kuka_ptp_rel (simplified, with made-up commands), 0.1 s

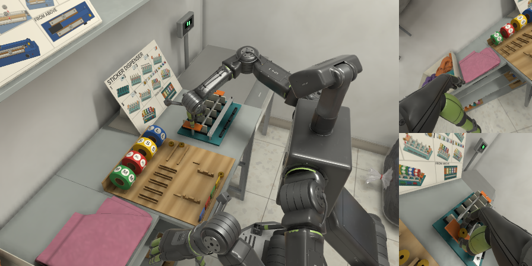R joints 102 31 -112 95 77 -103 141, 505 -227 864, 0 0 -100, 17 -98 0, 17, tips 14 30 124, 24 64 126, 6 61 125, -10 43 56, -22 42 51. L joints 141 107 -100 125 -91 96 -161, 311 440 1019, -1 0 -100, -100 0 1, 96, tips 15 12 123, 21 -106 124, 4 -106 125, -13 -107 122, -28 -104 102. Torso joints 326. Base. Camera 147 783 1792, 23 -70 -68, -95 -31 0

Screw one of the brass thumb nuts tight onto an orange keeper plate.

R: GRIP(24.3)
R: SET_thumb({thumb_x -0.1, thumb_y -2.7, thumb_z 0.1})
R: SET_index({index_x 0.2, index_y 2.7, index_z 0.2})
R: SET_middle({middle_x 0.0, middle_y 3.5, middle_z 0.2})
